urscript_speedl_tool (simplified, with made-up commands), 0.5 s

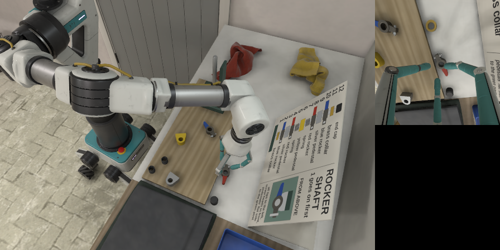R 80 876 423, -15 99 4, 34 9 -94, 36, tips 0 -25 200, 21 12 200, -21 12 200. Camera 937, -4 83 56, 100 5 0

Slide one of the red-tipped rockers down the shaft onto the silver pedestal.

speedl(in_tool([0.002, 0.003, 0.011, 0.00, 0.00, 0.02]), a=5)
rq_move(202)
set_thumb([0.000, 0.000, 0.000])
set_index([0.000, 0.000, 0.000])
set_middle([0.000, 0.000, 0.000])
